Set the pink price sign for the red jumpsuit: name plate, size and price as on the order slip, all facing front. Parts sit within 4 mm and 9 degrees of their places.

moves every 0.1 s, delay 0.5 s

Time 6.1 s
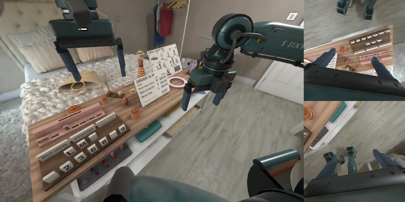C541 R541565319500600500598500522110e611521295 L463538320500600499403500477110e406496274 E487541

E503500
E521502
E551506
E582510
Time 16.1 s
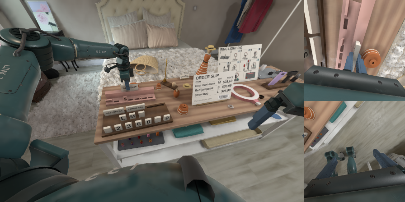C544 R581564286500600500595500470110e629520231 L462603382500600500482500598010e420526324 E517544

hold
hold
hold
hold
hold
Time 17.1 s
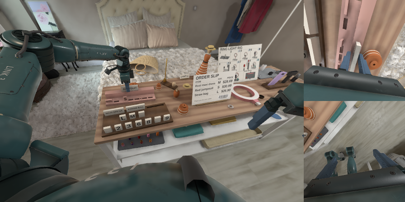C544 R581564286500600500595500470110e629520231 L462605382500600500482500598024e420527324 E517544

L508485484500533500500
L509496481500540500500
L511502480500543501500e494496496
L511505479500545501500
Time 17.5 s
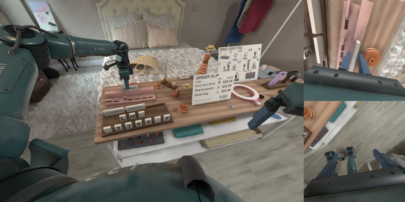C544 R581564286500600500595500470110e629520231 L462599382500600500483500598024e419523323 E517544

L512504478500545500500
L511504478500544500500
L511504479500544501500
L511504479500545501500
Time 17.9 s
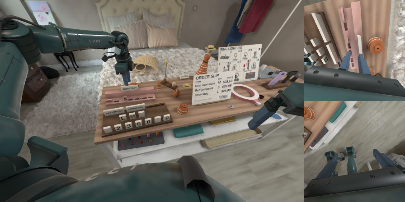C544 R581564286500600500595500470110e629520231 L465589376500600500527500596024e415520321 E517544

L511503479499545500500
L511504478499545500500e498500499
L511505478500545500500
L512504479500545500500
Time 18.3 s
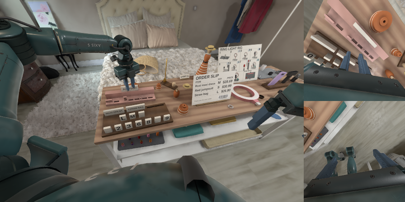C544 R581564286500600500595500470110e629520231 L469590368500600500576499565024e413520320 E517544

L511505479500544500500
L511507479500544501500
L511509479500544500500e503502502
L511510480500543500500
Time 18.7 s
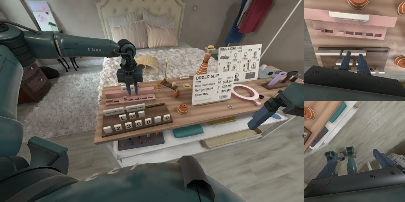C544 R581564286500600500595500470110e629520231 L475592357500600500600500495024e412521320 E517544

L510512482500538500500
L507516488500526500500
L503519494500513500500
L501515498500505500500
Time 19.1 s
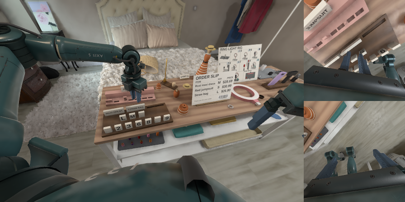C544 R581564286500600500595500470110e629520231 L479594349500600500580500440024e412523320 E517544

L500508499
L500503500
hold
hold
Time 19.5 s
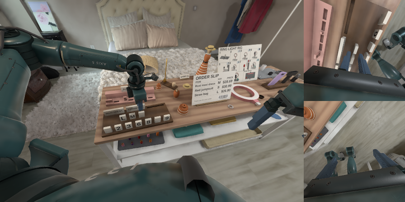C544 R581564286500600500595500470110e629520231 L484600340500600500529500404024e414525322 E517544

L500500500
hold
hold
L501505500
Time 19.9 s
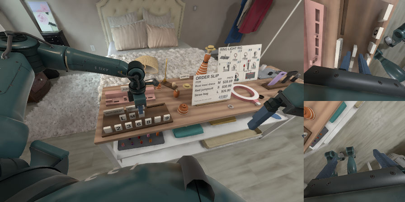C544 R581564286500600500595500470110e629520231 L484605340500600500524500403024e415527322 E517544

L501511500
L501515500
L501516500
L501515501
L500512500
L500507500
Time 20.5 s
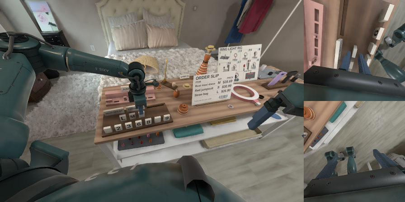C544 R581564286500600500595500470110e629520231 L484606340500600500524500403024e415527322 E517544

L500502500
hold
L500500500500500500476
hold
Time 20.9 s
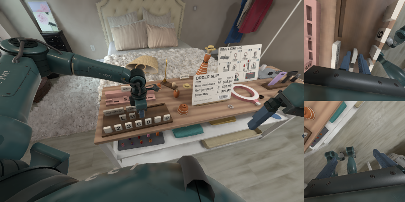C544 R581564286500600500595500470110e629520231 L485612340500600500524500403024e416531323 E517544

hold
hold
hold
hold
hold
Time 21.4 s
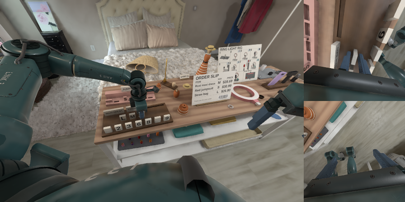C544 R581564286500600500595500470110e629520231 L485614340500600500524500403022e417532324 E517544

hold
L500490500e500493499
L500479500e497487497
L499469500500499500500e494484495
L498462500500497500500
L495460503500489500500
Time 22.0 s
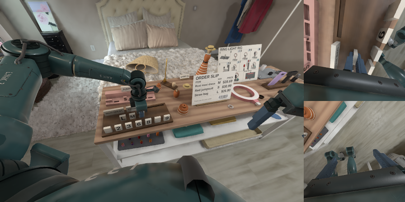C544 R581564286500600500595500470110e629520231 L485614340500600500524500403010e417532324 E517544

L490464507499478500500
L484475511499466500500
L481487513500458500500
L480494515500454500500e488495492
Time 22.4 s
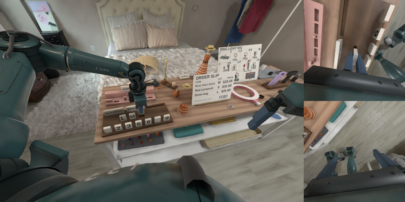C544 R581564286500600500595500470110e629520231 L484606340500600500525500403010e415527322 E517544

L479496515500454500500e489495492
L479497514500454500500e489498493
L479498514500454500500e490500494
L480499515500454500500e491500494
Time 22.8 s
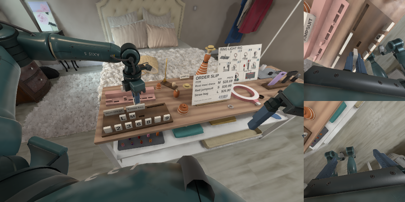C544 R581564286500600500595500470110e629520231 L479590343500600500561500421010e411521319 E517544

L479500514500454500500e492500494
L479500514500454500500e492500494
L479500514500454500500e492502495
L480501514500454500500e494501496
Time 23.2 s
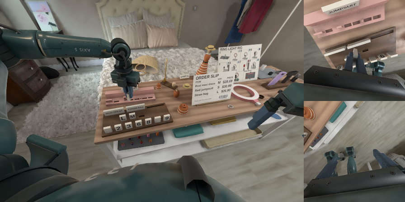C544 R581564286500600500595500470110e629520231 L470589349500600500598500479010e405520316 E517544

L480503515500454500500e495500496
L480504515500454500500e495500496
L480505514500454500500
L480507513501456500500
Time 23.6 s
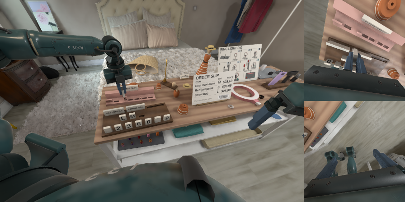C544 R581564286500600500595500470110e629520231 L461588356500600500589500547010e402520313 E517544

L482510513501460500500
L487514509500471500500
L493517505500483500500
L497513502500492500500
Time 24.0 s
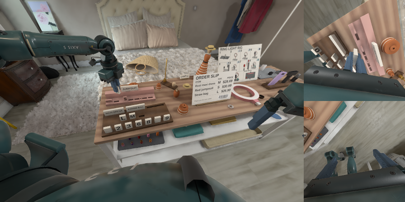C544 R581564286500600500595500470110e629520231 L453589361500600500546500589010e399521311 E517544

L499507501
L500504500
hold
hold
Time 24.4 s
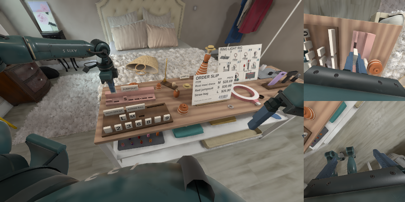C544 R581564286500600500595500470110e629520231 L446594366500600500490500599010e398523311 E517544

hold
hold
L501507500
L501515499
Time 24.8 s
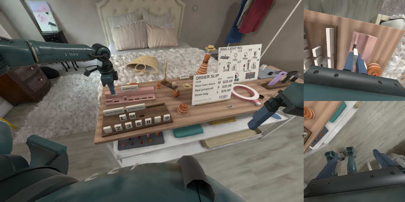C544 R581564286500600500595500470110e629520231 L445598367500600500482500598010e398524312 E517544

L500521499
L500523500
L501521500
L501517500
L500512500
L500509500
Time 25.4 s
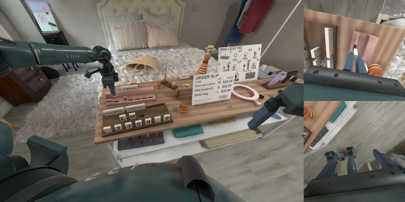C544 R581564286500600500595500470110e629520231 L445600367500600500483500598010e399525312 E517544

L500508499500500499500
L500507499
L500504500
hold
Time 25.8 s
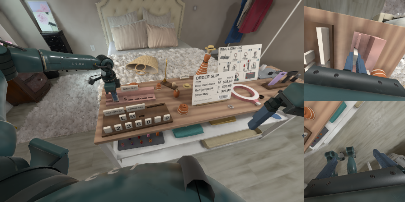C544 R581564286500600500595500470110e629520231 L445610367500600500483500598010e400529314 E517544

hold
L500503500500500500514
hold
hold
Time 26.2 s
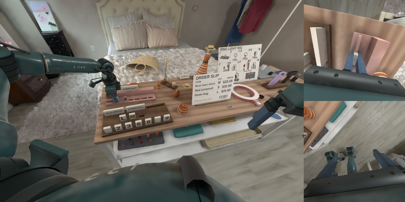C544 R581564286500600500595500470110e629520231 L445613367500600500483500598010e400530314 E517544

L500500500
hold
hold
hold
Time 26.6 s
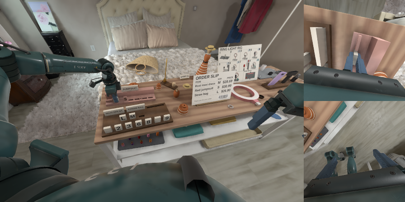C544 R581564287500600500595500470110e629520231 L445614367500600500483500598010e400530314 E517544

hold
hold
hold
L500491500
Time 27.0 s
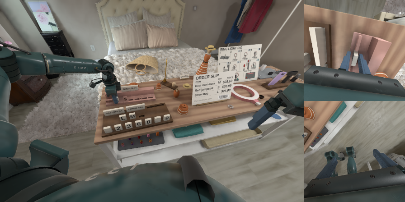C544 R581564286500600500595500470110e629520231 L445614367500600500483500598024e400530314 E517544

L500481500
L501469499500502500500
L501463497500506500500
L504466491500518500500
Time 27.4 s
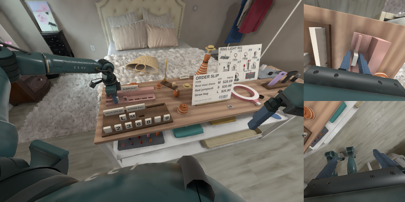C544 R581564286500600500595500470110e629520231 L445614367500600500483500598024e400530314 E517544

L509475484500530501500
L511484480500538501500e495493494
L512491478500543500500e496495495
L513496478499545500500
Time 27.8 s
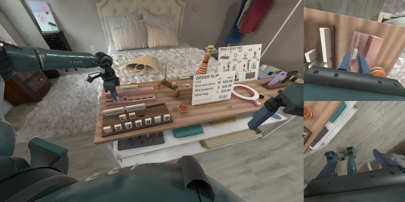C544 R581564286500600500595500470110e629520231 L446604366500600500485500599024e399528313 E517544

L513498478500545501500
L513499477500545501500
L512499477500545500500
L512500477499545500500e499499499
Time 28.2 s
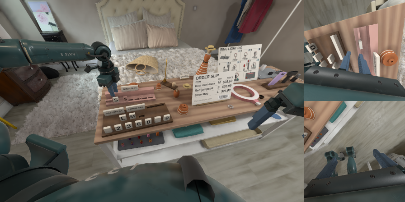C544 R581564286500600500595500470110e629520231 L449594359500600500532500595024e396524310 E517544

L513500477500545500500e501497500
L514500478500545500500
L513501478500545501500
L512503478500545501500
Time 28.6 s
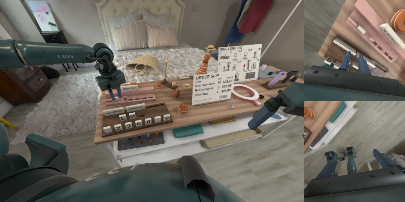C544 R581564286500600500595500470110e629520231 L455593349500600500585500553024e394524308 E517544

L513504477500545500500
L513505478500545500500e504497503
L513507478499544500500
L512509479499542500500
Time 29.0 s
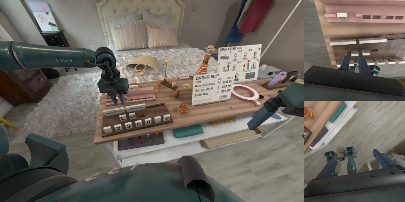C544 R581564287500600500595500470110e629520231 L460593341500600500600500496024e394524308 E517544

L511512480500538500500
L508516486500527500500
L504518493500514500500
L501515498500506500500
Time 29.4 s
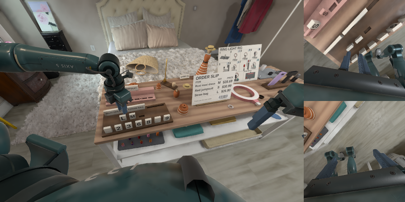C544 R581564286500600500595500470110e629520231 L466595330500600500569500428024e396524309 E517544

L500508500
L500503500
L500501500
hold
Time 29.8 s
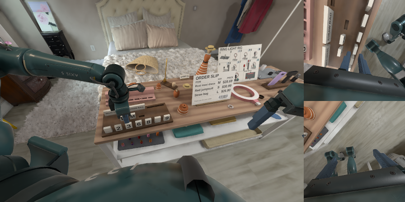C544 R581564286500600500595500470110e629520231 L470601322500600500527500404024e398525312 E517544

hold
hold
L500506500
L501511500
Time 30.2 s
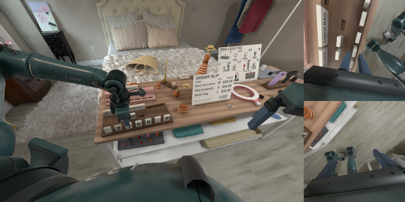C544 R581564286500600500595500470110e629520231 L470604322500600500524500403024e399527313 E517544

L501515500e505502504
L500516501
L500515500
L500513500
L500507500
hold
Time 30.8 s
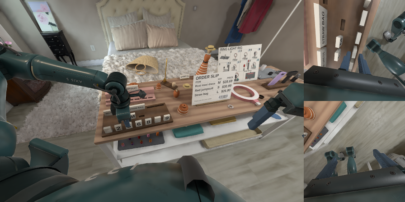C544 R581564286500600500595500470110e629520231 L471607322500600500525500403024e400528314 E517544

L500500500
L500500500500500500476
hold
hold
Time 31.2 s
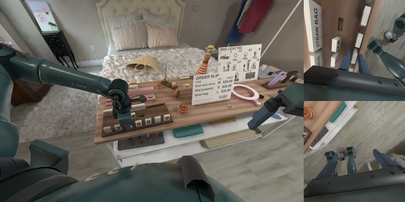C544 R581564286500600500595500470110e629520231 L471613322500600500525500403024e402530315 E517544

hold
hold
hold
hold
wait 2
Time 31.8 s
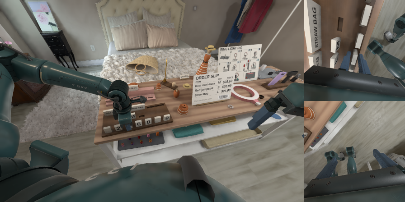C544 R581564286500600500595500470110e629520231 L471614322500600500525500403022e402530315 E517544

hold
L500490500
L500479500
L500468501
L500460503
L499459512
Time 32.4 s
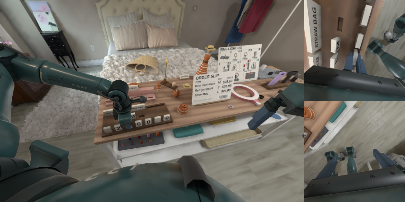C544 R581564286500600500595500470110e629520231 L471614322500600500525500403010e402530315 E517544

L498463525e498485495
L497474542500502500500e506489501
L496486555500503500500e511496507
L495496562500503500500e515500511
